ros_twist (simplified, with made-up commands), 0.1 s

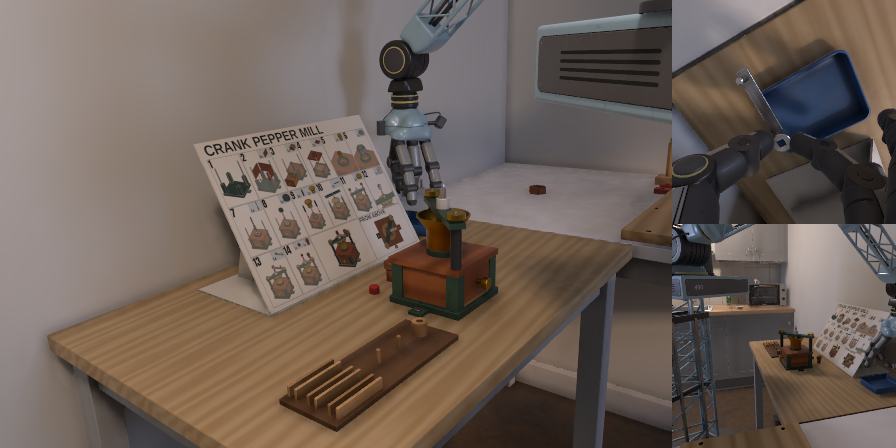R 810 266 915, 1 2 -100, -97 -25 -2, 14, tips 0 -22 175, 30 97 176, 0 15 177, -30 95 176. Base. Camera -480 499 1212, 96 -5 -28, -7 -100 -6

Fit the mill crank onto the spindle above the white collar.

twist: {linear: {x: -0.229, y: -0.025, z: 0.079}, angular: {x: -0.04, y: 0.04, z: 0.12}}
gripper: {position: 0.000}
thumb: {thumb_x: 0.000, thumb_y: 0.000, thumb_z: 0.000}
index: {index_x: 0.000, index_y: 0.000, index_z: 0.000}
middle: {middle_x: 0.000, middle_y: 0.000, middle_z: 0.000}
ring: {ring_x: 0.000, ring_y: 0.000, ring_z: 0.000}
cmd_vel: {linear: {x: 0.000, y: 0.000}, angular: {z: 0.00}}
